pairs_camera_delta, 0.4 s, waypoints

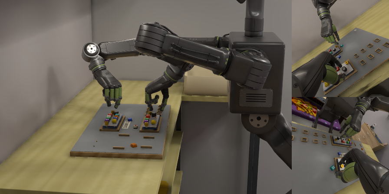R -129 28 1896, 0 97 26, 74 17 -65, 11, tips 15 28 124, 15 65 125, 7 43 74, -10 40 66, -22 39 59. L 41 39 1822, 2 93 37, 98 6 -21, 12, tips 15 -29 125, 15 -68 127, 6 -44 75, -10 -40 66, -21 -39 59. Base. Camera 581, 0 -97 -26

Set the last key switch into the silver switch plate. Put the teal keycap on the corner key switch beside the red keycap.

R: position x=+1 y=+0 z=-1 rotation rx=+0.0 ry=+0.0 rz=+0.1 grip=-1 thumb thumb_x=+0 thumb_y=+0 thumb_z=+0 index index_x=+0 index_y=+0 index_z=+0 middle middle_x=+0 middle_y=+0 middle_z=-1 ring ring_x=+0 ring_y=+0 ring_z=+0 little little_x=+0 little_y=+0 little_z=+0 | L: position x=-24 y=+0 z=-22 rotation rx=-2.0 ry=+29.5 rz=+8.5 grip=-2 thumb thumb_x=+0 thumb_y=+0 thumb_z=+0 index index_x=+1 index_y=+4 index_z=-1 middle middle_x=+0 middle_y=+0 middle_z=+0 ring ring_x=+0 ring_y=+0 ring_z=+0 little little_x=+0 little_y=+0 little_z=+0 | base forward=+0 left=+0 turn_left=+0.0
